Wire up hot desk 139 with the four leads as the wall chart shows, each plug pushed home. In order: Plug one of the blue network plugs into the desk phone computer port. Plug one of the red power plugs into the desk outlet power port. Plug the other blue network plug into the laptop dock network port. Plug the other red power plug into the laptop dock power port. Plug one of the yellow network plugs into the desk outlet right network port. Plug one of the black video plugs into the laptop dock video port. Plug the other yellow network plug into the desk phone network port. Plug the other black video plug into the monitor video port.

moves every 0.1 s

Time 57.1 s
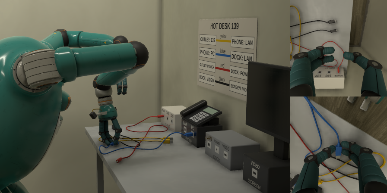C509 R471609658519597483429525566012t500484646i512513646m488514646e494521609 L476575733500600500479500598019t500519630i512483631m488482631e404512755

Rt500499500i500495500m500502500
Ri500495500
Ri500495500
Rt500505498i500498499m500499500
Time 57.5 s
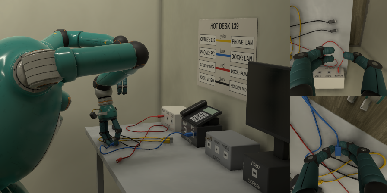C509 R471609658519597483429525566012t500483646i512509647m488514645e494521609 L476575733500600500479500598019t500519630i512483631m488482631e404512755

Rt500515494i500493497m500492498
Rt500522490i500487494m500486495
R501498499t500523489i500484492m500484494
R500493500
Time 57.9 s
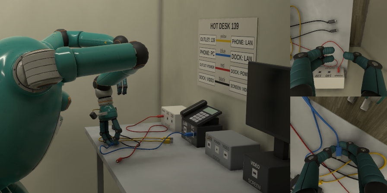C509 R471609657519597483429525565008t500486645i512509646m488513646e494521609 L476575733500600500479500598019t500519630i512483631m488482631e404512755

R500486500t500522489
R500478500i500484492
R500475500
R501477500
